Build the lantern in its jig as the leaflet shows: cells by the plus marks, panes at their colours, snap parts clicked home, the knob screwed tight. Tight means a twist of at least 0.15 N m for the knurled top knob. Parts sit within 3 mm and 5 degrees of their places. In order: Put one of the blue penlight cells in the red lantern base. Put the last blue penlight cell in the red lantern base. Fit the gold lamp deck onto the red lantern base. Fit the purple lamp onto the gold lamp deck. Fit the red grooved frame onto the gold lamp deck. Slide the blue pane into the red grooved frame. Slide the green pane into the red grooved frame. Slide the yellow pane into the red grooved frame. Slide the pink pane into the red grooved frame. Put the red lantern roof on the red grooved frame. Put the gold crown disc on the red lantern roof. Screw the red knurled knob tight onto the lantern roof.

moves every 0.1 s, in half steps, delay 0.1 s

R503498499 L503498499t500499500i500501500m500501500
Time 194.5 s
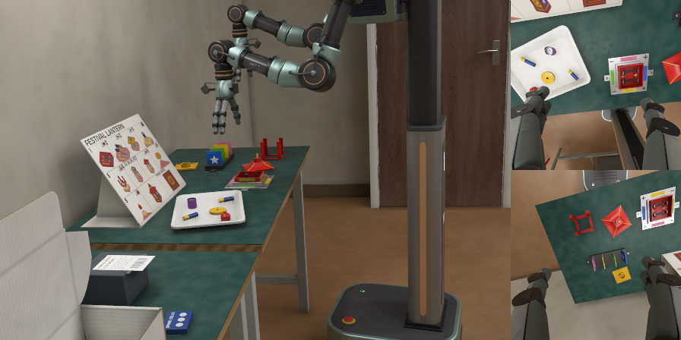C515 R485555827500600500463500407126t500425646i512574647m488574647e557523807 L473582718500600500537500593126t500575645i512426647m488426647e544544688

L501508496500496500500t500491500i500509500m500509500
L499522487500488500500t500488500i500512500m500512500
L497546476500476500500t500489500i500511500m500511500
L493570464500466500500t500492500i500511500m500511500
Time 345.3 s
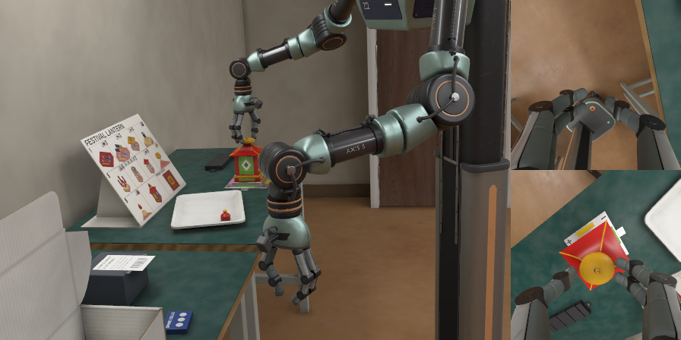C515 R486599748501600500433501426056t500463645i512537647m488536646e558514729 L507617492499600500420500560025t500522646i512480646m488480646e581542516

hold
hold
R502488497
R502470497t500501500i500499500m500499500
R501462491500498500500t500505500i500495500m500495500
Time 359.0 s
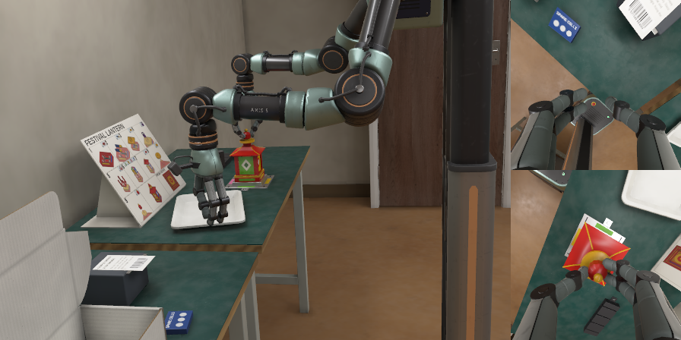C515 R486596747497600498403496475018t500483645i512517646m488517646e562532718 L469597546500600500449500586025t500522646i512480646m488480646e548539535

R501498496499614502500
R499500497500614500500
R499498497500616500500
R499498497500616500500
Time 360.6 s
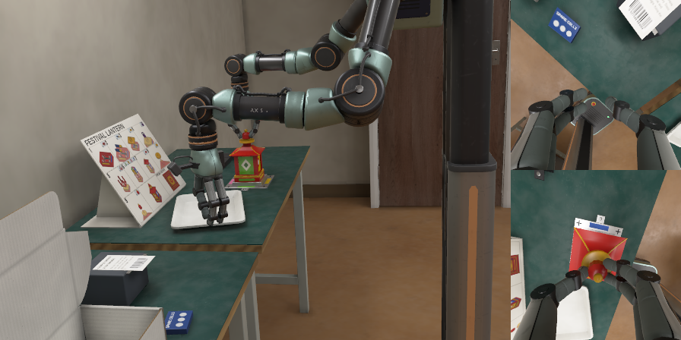C515 R485596747504600500600496496020t500482646i512518647m488519647e556529716 L469597546500600500449500586025t500522646i512480646m488480646e548539535

R503500499500504500500t500496500i500504500m500504500
Rt500495500i500504500m500504500
Rm500502500
Ri500501500
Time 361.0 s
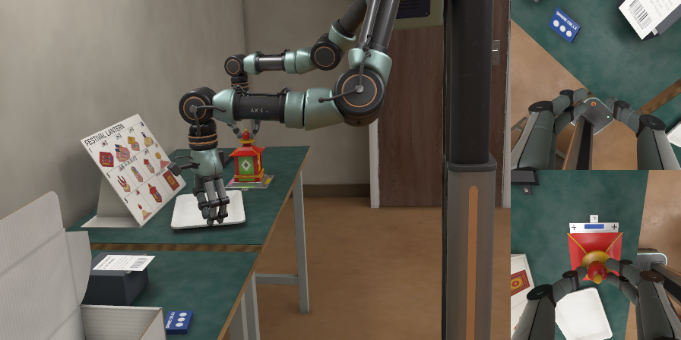C515 R485596748504600500599496484028t500477646i512522647m488523647e556529716 L469597546500600500449500586025t500522646i512480646m488480646e548539535

R503498499500492500500
R501498498500454500500
R502498497500412500500
R502498497500390500500
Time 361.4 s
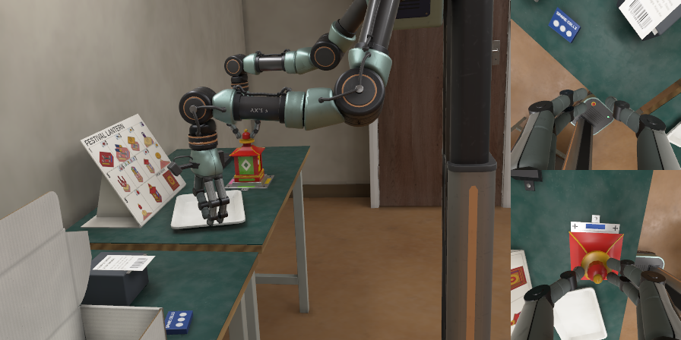C515 R485596748504600500600496497031t500475646i512524647m488523647e556529716 L469597546500600500449500586025t500522646i512480646m488480646e548539535

R502498497500388500500
R502496497500388500500
R505496496500388500500
R507498497500386500500
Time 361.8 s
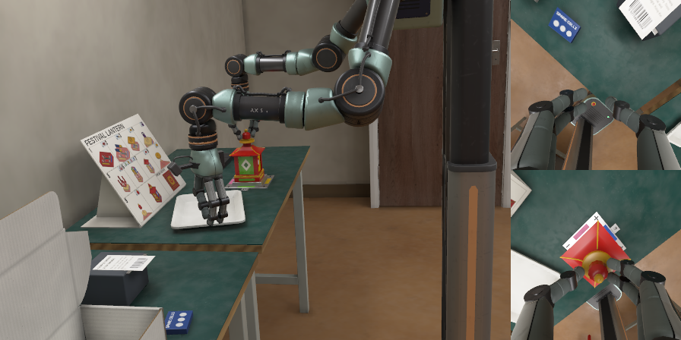C515 R485596747503600503571496571031t500475646i512524647m488523647e557531715 L469597546500600500449500586025t500522646i512480646m488480646e548539535

R506498499500388500500
R504498501500388500500
R506500499500388500500
R506498499500386500500
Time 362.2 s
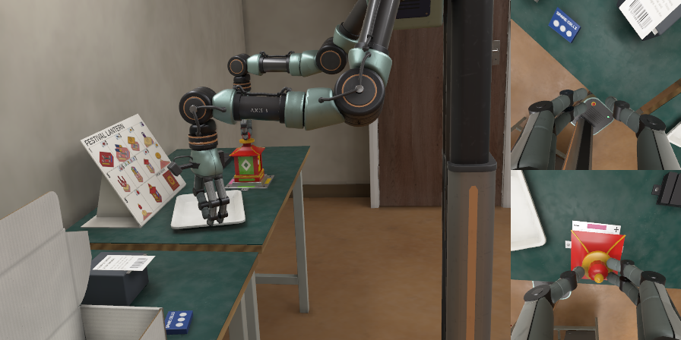C515 R485596747500600504495496600031t500475646i512524647m488523647e560533715 L469597546500600500449500586025t500522646i512480647m488480646e548539535

R504498501499388502500
R506498502499386502500
R505498503500388500500
R503498502500388500500
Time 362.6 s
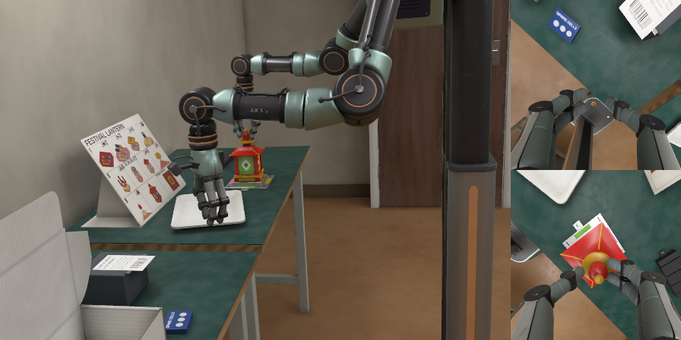C515 R486596747496600502423496563031t500475646i512524647m488523647e563533716 L469597546500600500449500586025t500522646i512480647m488480646e548539535

R503498502500386500500
R503498502500386500500
R502498504500386500500
R501498503500388500500
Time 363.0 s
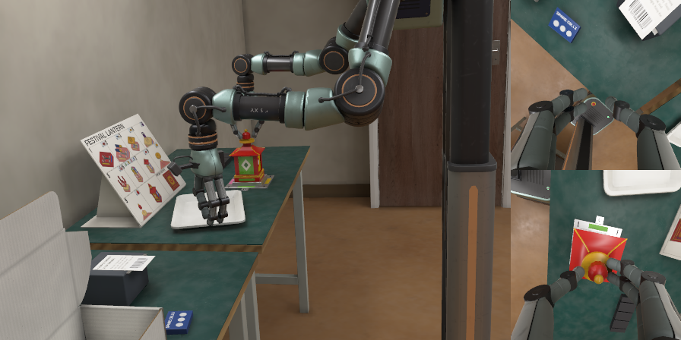C515 R486596747496600499401496485031t500475646i512524647m488523647e562533718 L469597546500600500449500586025t500522646i512480647m488480646e548539535

R502498501500386500500
R502498501500384500500
R499498502500388500500
R499498502500390500500
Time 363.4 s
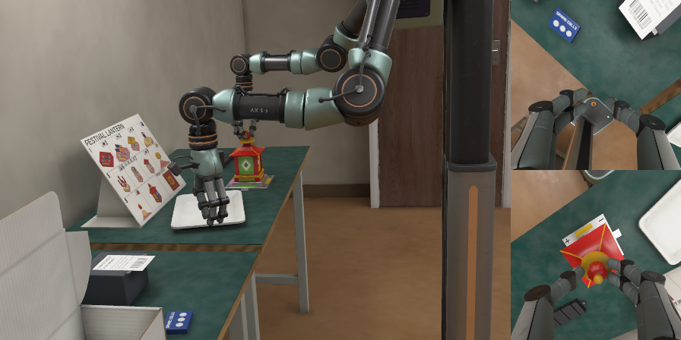C515 R486596748499600496445496416031t500475646i512524647m488523647e560531719 L469597546500600500449500586025t500522646i512480646m488480646e548539535

R500496500502388501500
R501498498502384501500
R501498498500386500500t500505500i500495500m500495500
R498498499500386500500t500506500m500494500
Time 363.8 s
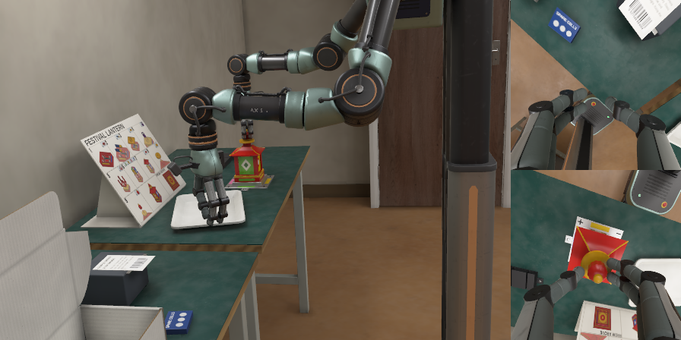C515 R486596748502600497524496403031t500475646i512524647m488523647e558530718 L469597546500600500449500586025t500522646i512480646m488480646e548539535

R498496499500396500500i500494500m500494500
R500498500500434500500t500506500i500494500m500494500
R503498499500476500500t500501500i500497500m500499500
Rt500508497i500494498m500493498
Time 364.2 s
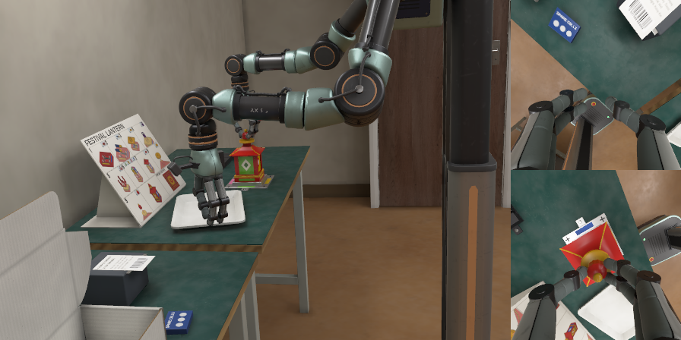C515 R485596748504600498581496441021t500480646i512519647m488518647e556529717 L469597546500600500449500586025t500522646i512480646m488480646e548539535

Rt500516493i500488495m500487495
Rt500522490i500483493m500483493
R503498499500508500500
R504496501500546500500t500521490i500483493m500483493
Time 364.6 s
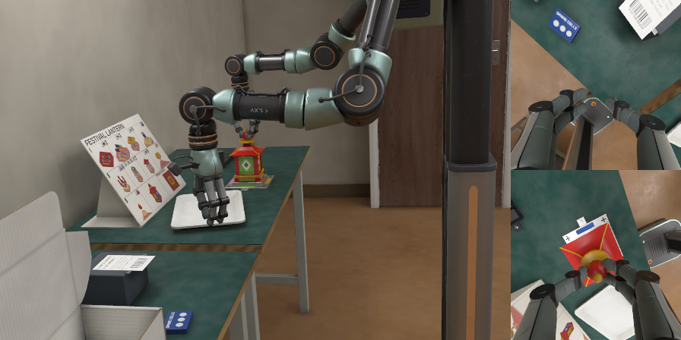C515 R485596748504600498582496443018t500482645i512517647m488517647e556529717 L469597546500600500449500586025t500522646i512480646m488480646e548539535

R504496501500588500500
R504496501500608500500
R504496501500612500500
R506496502502612501500
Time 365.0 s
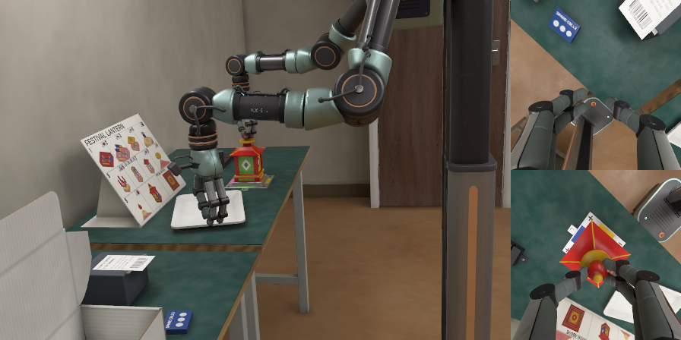C515 R485596748503600496541495409017t500483645i512517646m488517647e557529718 L469597546500600500449500586025t500522646i512480646m488480646e548539535

R504496501502614501500
R506496499500614500500
R504496498499612502500
R504496498499614502500
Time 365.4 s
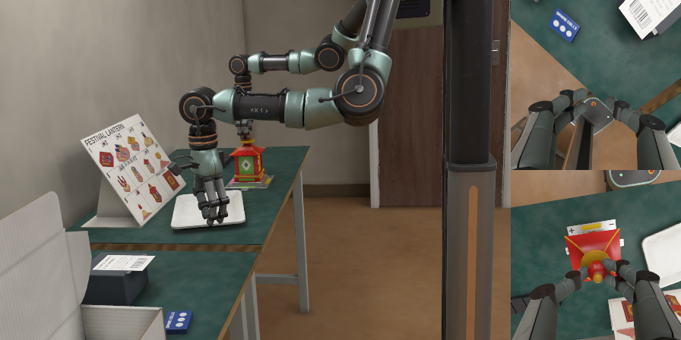C515 R486596748499600496461496408017t500483645i512517646m488517647e559530718 L469597546500600500449500586025t500522646i512480646m488480646e548539535

R504496498500614500500
R505496496500614500500
R503496495500614500500
R502498497500614500500
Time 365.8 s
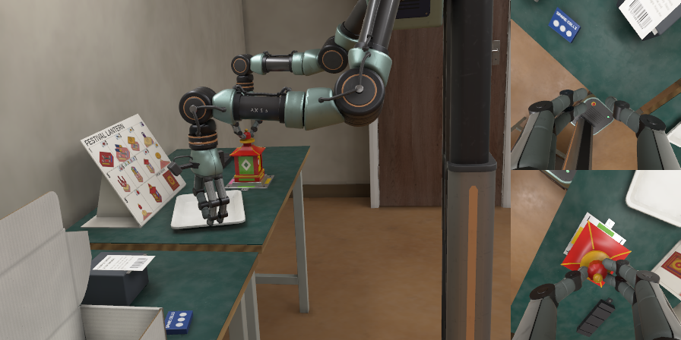C515 R486596748496600498406496467017t500483645i512517646m488517647e562532718 L469597546500600500449500586025t500522646i512480646m488480646e548539535

R501498496500614500500
R501496496500614500500
R502496497500614500500
R501496498500612500500
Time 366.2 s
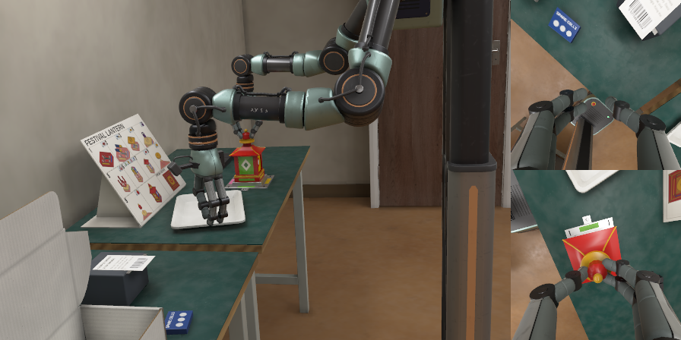C515 R486596747496600501413496549017t500483645i512517646m488517647e562533717 L469597546500600500449500586025t500522646i512480646m488480646e548539535

R499496497500614500500
R498496499500614500500
R500496500502614501500
R500496500502612501500
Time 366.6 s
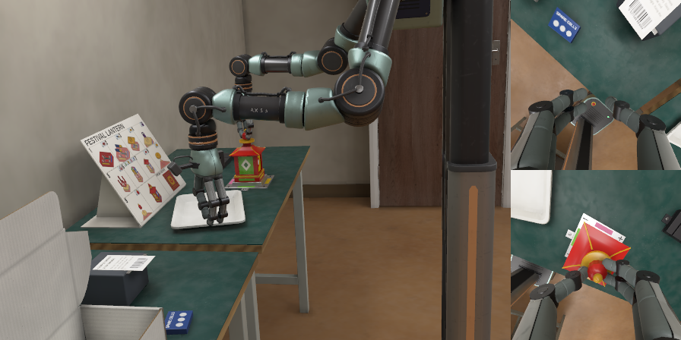C515 R486596747499600504477496597017t500483645i512517646m488517647e561533716 L469597546500600500449500586025t500522646i512480646m488480646e548539535

R500496500499612502500
R500496500499612502500
R500498500500614500500
R500496500500614500500
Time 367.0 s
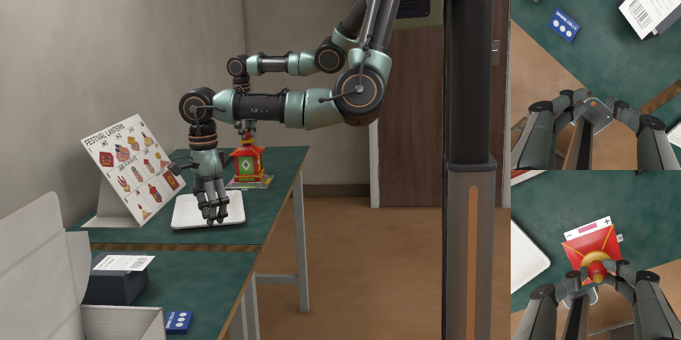C515 R485596747502600504556496583017t500483645i512517646m488517647e558531715 L469597546500600500449500586025t500522646i512480646m488480646e548539535

R502496501500614500500t500516493i500487495m500487495
R503496502500612500500t500505498i500496499m500495499
R502496504500606500500t500499500i500501500m500501500
R502496501500566500500t500498500i500502500m500502500
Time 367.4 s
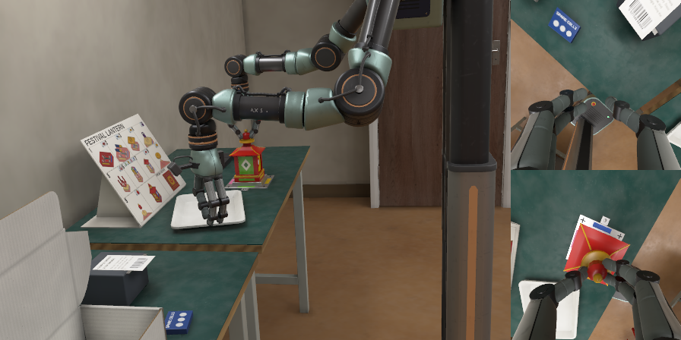C515 R485596747504600501599496513018t500482645i512517646m488517647e556530716 L469597546500600500449500586025t500522646i512480646m488480646e548539535

R503498499t500497500i500503500m500503500
R503498499500504500500t500497500i500504500m500504500
R503498499t500496500i500505500m500505500
Ri500503500
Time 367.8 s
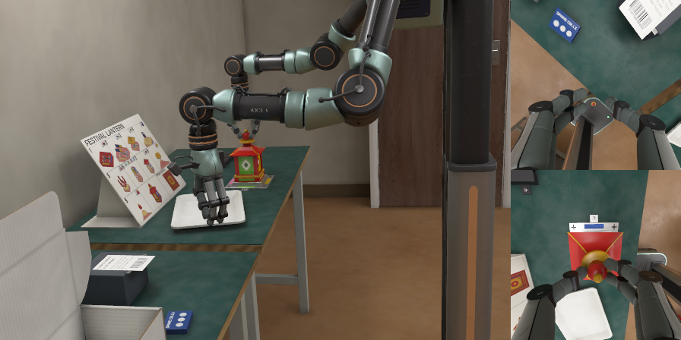C515 R485596748504600500599496484025t500478645i512521647m488520647e555529716 L469597546500600500449500586025t500522646i512480646m488480646e548539535

Rm500502500
hold
R503498499500474500500
R502498497500430500500
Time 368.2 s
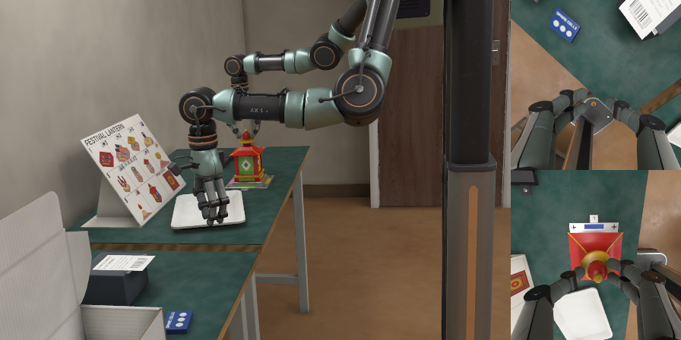C515 R485596748504600500599496484031t500476645i512523647m488524647e555529716 L469597546500600500449500586025t500522646i512480646m488480646e548539535

R502498497500400500500
R502498497500390500500
R502498497500386500500
R502498497500388500500
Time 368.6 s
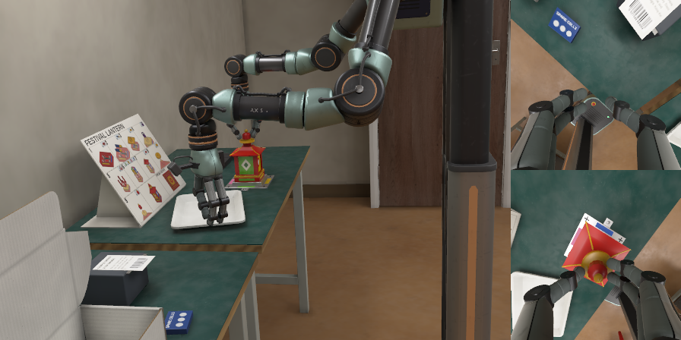C515 R485596747504600502588495546031t500476645i512523647m488524647e556530716 L469597546500600500449500586025t500522646i512480646m488480646e548539535

R504498498499388502500
R506498499499386502500
R506498499500388500500
R506498499500386500500
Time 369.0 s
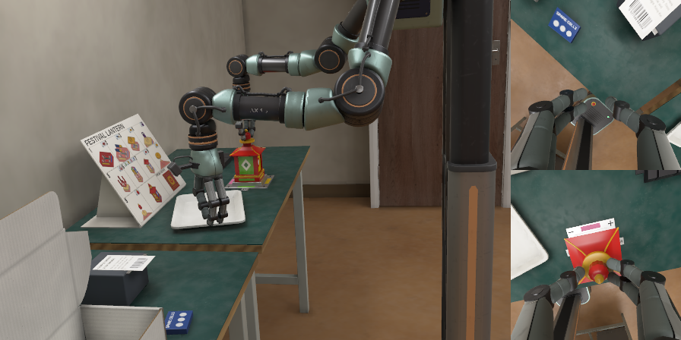C515 R485596747501600504526496597031t500476645i512523647m488524647e559532715 L469597546500600500449500586025t500522646i512480646m488480646e548539535

R506498499500388500500
R504498501500386500500
R504498501500388500500
R504498501500388500500
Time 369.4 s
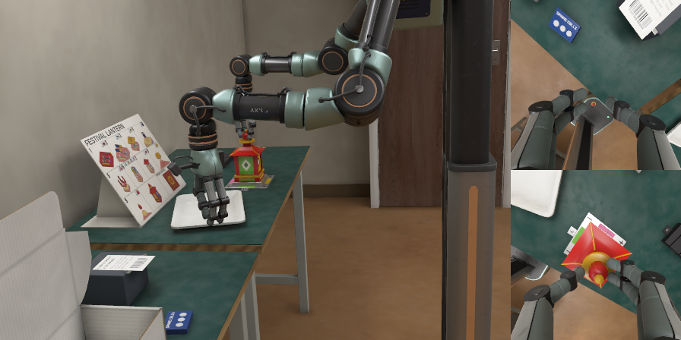C515 R486596747498600503446496584031t500476645i512523647m488524647e561533716 L469597546500600500449500586025t500522646i512480646m488480646e548539535

R506498502500386500500
R505498503500386500500
R503498502500388500500
R502498501500388500500
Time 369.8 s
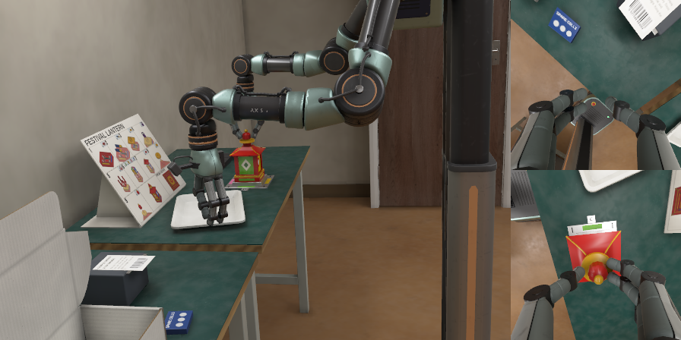C515 R486596747496600500401496516031t500476645i512523647m488524647e563533717 L469597546500600500449500586025t500522646i512480646m488480646e548539535

R503498502500388500500
R502498504500388500500
R501498503500388500500
R499496502500388500500
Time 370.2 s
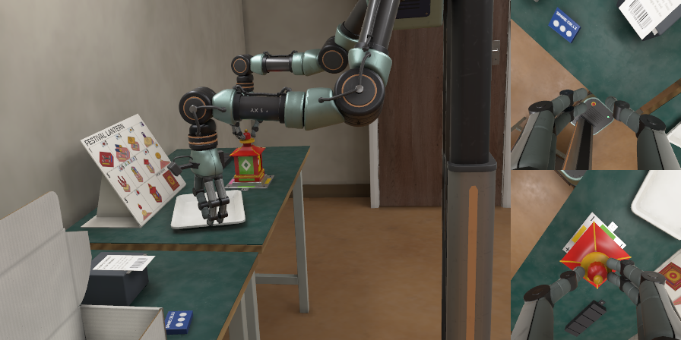C515 R486596748497600497422496438031t500476645i512523647m488524647e561532718 L469597546500600500449500586025t500522646i512480646m488480646e548539535

R500498500500386500500
R500498500500388500500
R500498500500386500500
R500496500500388500500
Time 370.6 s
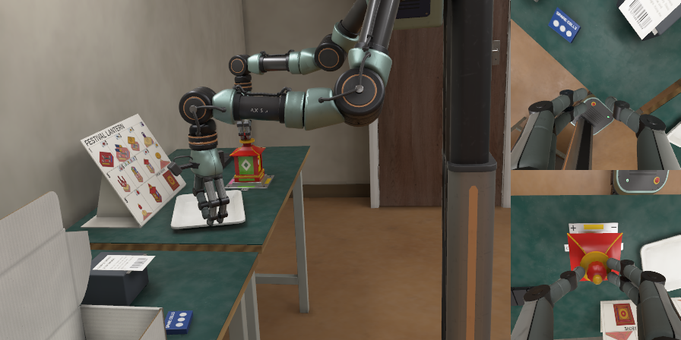C515 R486596748500600496494496400031t500476645i512523647m488524647e559530718 L469597546500600500449500586025t500522646i512480646m488480646e548539535

R500498500500388500500t500505500i500495500m500494499
R498498499500388500500
R501498498500410500500i500495500m500494500
R503498499500458500500t500505500i500494500m500495500
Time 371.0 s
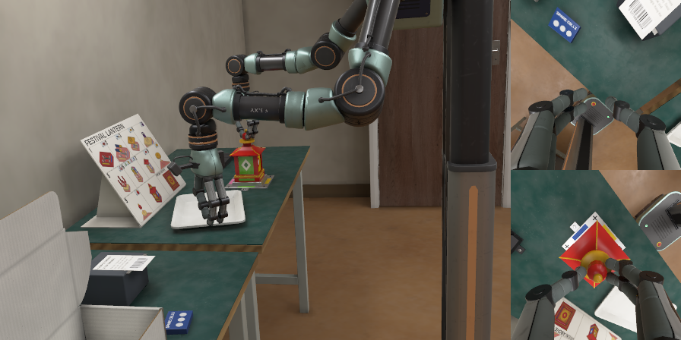C515 R485596748504600497570496428025t500479645i512520647m488520647e556529717 L469597546500600500449500586025t500522646i512480646m488480646e548539535

R503498499t500499500i500494500m500501500
Rt500501499i500499499m500498499
R503498499500500500500t500509496i500494497m500492497
Rt500516494i500490496m500488496
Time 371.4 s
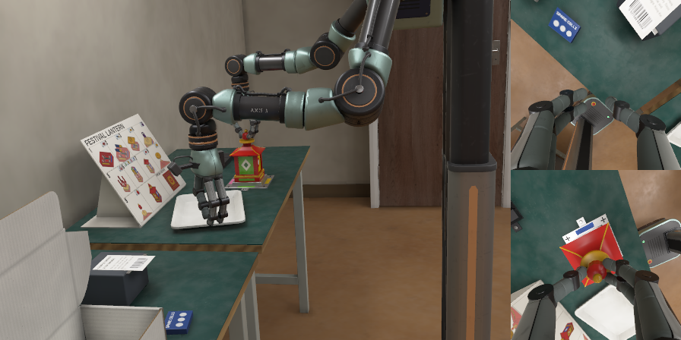C515 R485596748504600498582495442022t500479645i512518647m488519647e556529717 L469597546500600500449500586025t500522646i512480646m488480646e548539535

R503498499500524500500t500516494i500489496m500488496
R503498499502568501500
R504496501502600501500t500514495
R506496499500612500500
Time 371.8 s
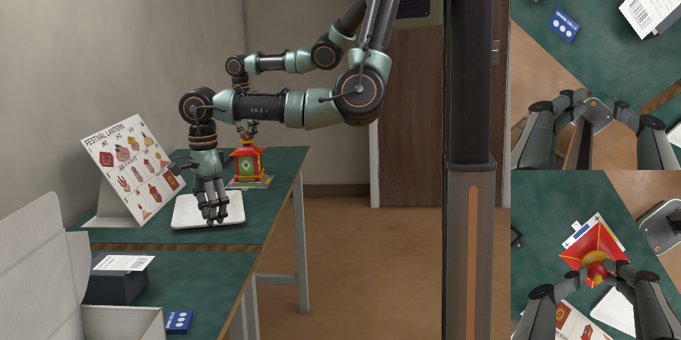C515 R485596748503600497560496420018t500482645i512517646m488518646e556529717 L469597546500600500449500586025t500522646i512480646m488480646e548539535

R506498499499614502500
R504498498499612502500t500516493i500488495m500487495
R504498498500614500500t500514494i500490496m500488496
R504498498500612500500t500515494i500489496m500487496
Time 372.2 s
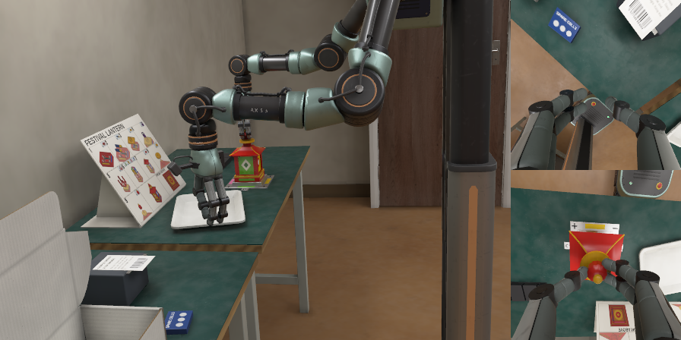C515 R486597748500600496480496402018t500482645i512516646m488518646e559530718 L469597546500600500449500586025t500522646i512480646m488480646e548539535

R504498498500612500500
R502498497500612500500t500514495i500490497m500488496
R502498497500614500500
R501496496499614502500t500516494i500488496m500487495
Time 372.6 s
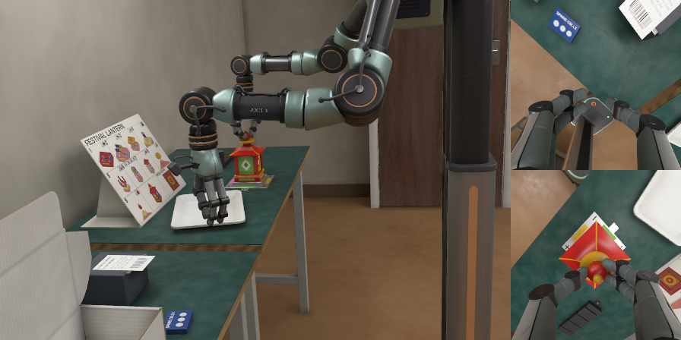C515 R486597747497600498415496448018t500482645i512516646m488517646e561532718 L469597546500600500449500586025t500522646i512480646m488480646e548539535

R501498496499616502500t500514495i500490497m500488496
R502498497500612500500t500516493i500489495m500487495
R502498497500610500500t500518492i500487495m500485494
R499498497500614500500t500514494i500490496m500488496
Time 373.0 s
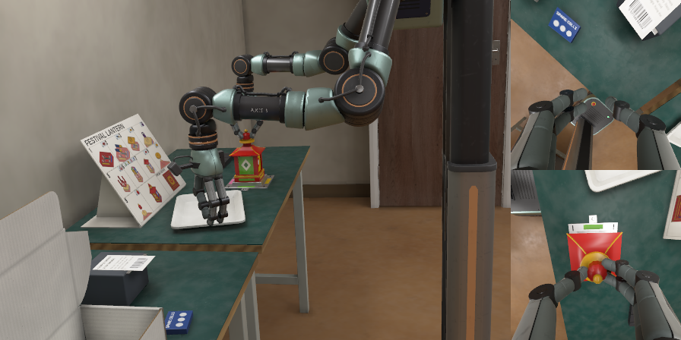C515 R486597747496600501404496528018t500482645i512516646m488517646e562533717 L469597546500600500449500586025t500522646i512480646m488480646e548539535

R498498499500614500500t500514495
R498498499499614502500
R500498500499612502500
R500498500500614500500
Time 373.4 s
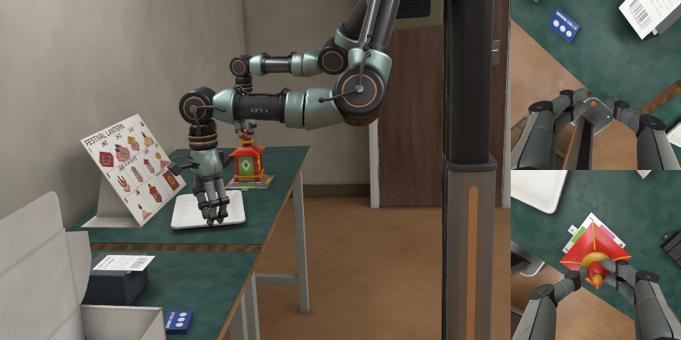C515 R485597747498600503457496590018t500482645i512516646m488517646e561533716 L469597546500600500449500586025t500522646i512480646m488480646e548539535

R500498500500614500500
R498498499500616500500
R500498500500614500500
R502498501500614500500t500516493i500489496m500486495
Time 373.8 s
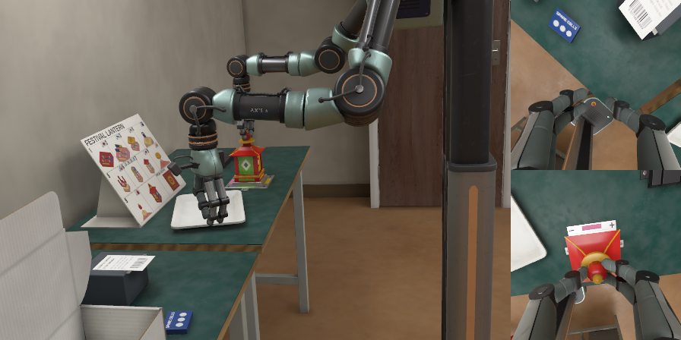C515 R485597747501600504538496593018t500482645i512516646m488517646e559532715 L469597546500600500449500586025t500522646i512480646m488480646e548539535

R501498503502614501500t500514495i500490497m500488496
R501498503502612501500
R502498501500614500500t500507497i500495498m500494498
R503498502500614500500t500499500i500499500m500499500
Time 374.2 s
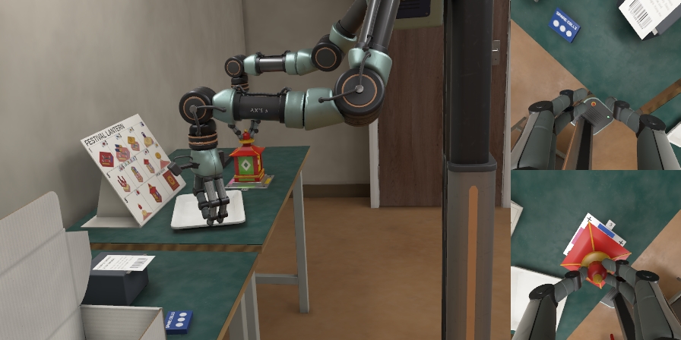C515 R485597747504600502594496534018t500482645i512517646m488518646e556530715 L469597546500600500449500586025t500522646i512480646m488480646e548539535

R503498502500588500500t500498500i500501500m500501500
R503498499500544500500t500497500i500503500m500503500
R503498499500512500500t500497500i500504500m500504500
Rt500497500
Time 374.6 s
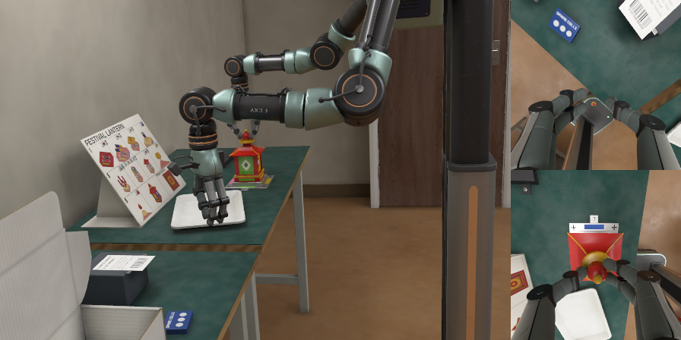C515 R485597748505600500599495484024t500479645i512519647m488520647e555529716 L469597546500600500449500586025t500522646i512480646m488480646e548539535

Ri500503500
R503498499500474500500
R502498497500428500500i500502500m500501500
R502498497500396500500t500499500
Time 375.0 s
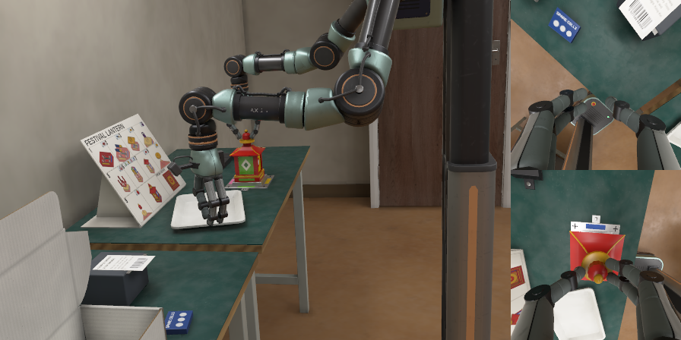C515 R485597748505600500600495498029t500476645i512522647m488523647e555529716 L469597546500600500449500586025t500522646i512480646m488480646e548539535

R502498497500382500500
R502498497499382502500i500501500
R502498497499384502500
R504498498500384500500
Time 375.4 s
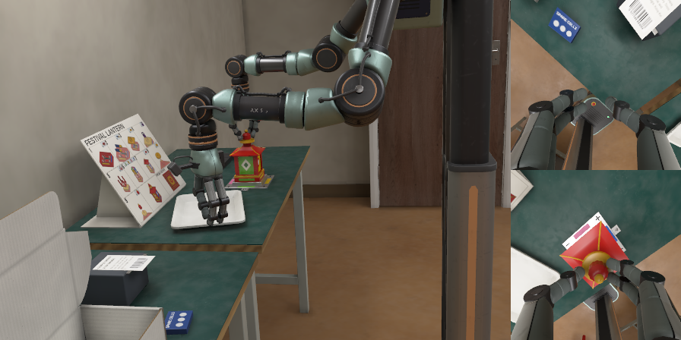C515 R485597747502600503567496574031t500476645i512523647m488523647e557531715 L469597546500600500449500586025t500522646i512480646m488480646e548539535

R506498499500382500500
R506498499500384500500
R506498499500382500500
R506498499500380500500
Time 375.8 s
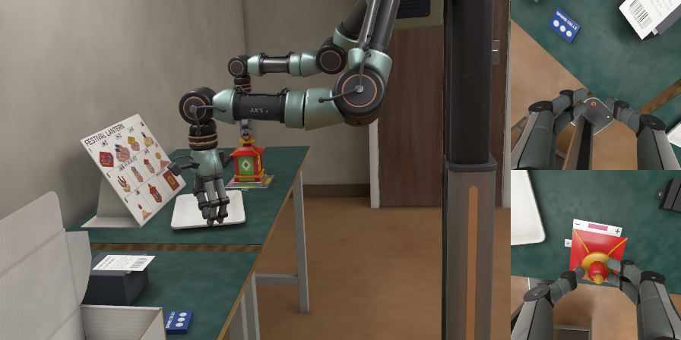C515 R485597747499600504487496599031t500475645i512524647m488523647e560532715 L469597546500600500449500586025t500522646i512480646m488480646e548539535

R504498501500382500500
R504498501499382502500
R504498501500386500500
R506498502500388500500
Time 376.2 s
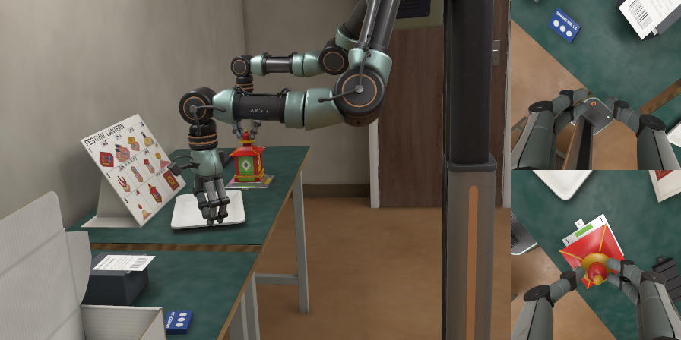C515 R486597747496600502417496555031t500475645i512524647m488523647e562533716 L469597546500600500449500586025t500522646i512480646m488480646e548539535

R504498501500386500500
R503498502500388500500
R503498502500388500500
R503498502500388500500t500505500i500495500m500494500
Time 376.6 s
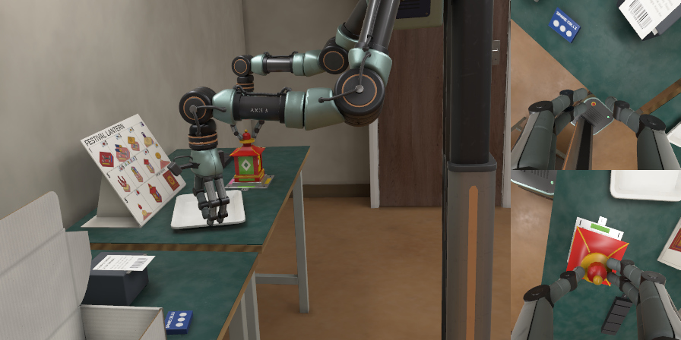C515 R486597747496600498403496475031t500475645i512524647m488523647e562533718 L469597546500600500449500586025t500522646i512480646m488480646e548539535

R502498501500388500500
R501496503500400500500i500495500
R502498501500438500500t500505500i500494500m500499500
R503498499500478500500t500499500i500494500
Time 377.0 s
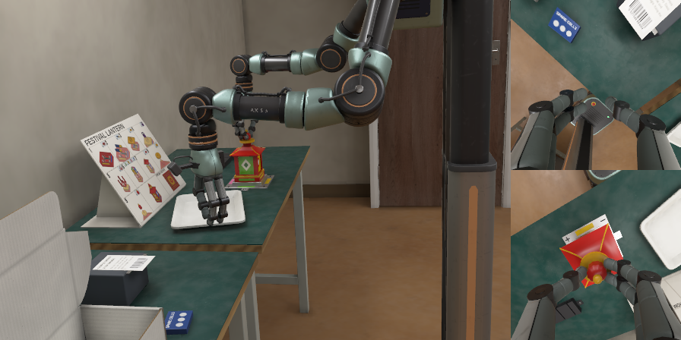C515 R486597748498600496446496416022t500480645i512519647m488519647e560531718 L469597546500600500449500586025t500522646i512480646m488480646e548539535

Rt500499500i500497500
Rt500508497i500494497m500491497
R503498499500510500500t500517493i500490495m500486495
R503498499500546500500t500520492i500486494m500484494
